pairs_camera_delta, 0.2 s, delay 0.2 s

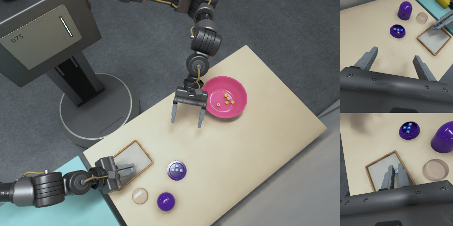R -139 202 880, 68 -4 74, 37 88 -30, 11. L 60 32 890, -15 93 34, -98 -18 7, 86. Base. Camera 957, 1 -34 -94

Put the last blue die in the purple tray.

R: position x=+100 y=+9 z=-2 rotation rx=-0.4 ry=+5.4 rz=+15.9 grip=-11 | L: position x=+0 y=+0 z=+0 | base forward=+0 left=+0 turn_left=+0.0
